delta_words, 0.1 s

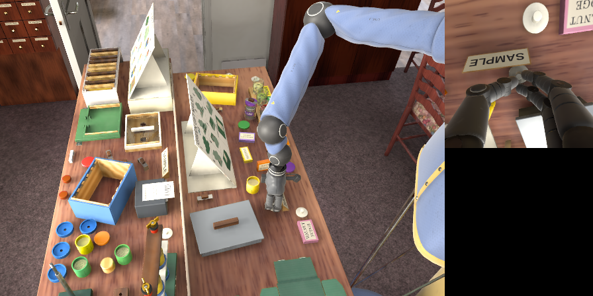R 185 1148 836, 0 100 0, -6 0 -100, 0, tips 0 -12 176, 15 14 178, -15 5 175. Base. Camera 1956, 0 72 70, 100 0 0

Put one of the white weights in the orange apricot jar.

R right 1 up 4 near 1 tipaway 0t500507497i500492498m500500500 B500500500
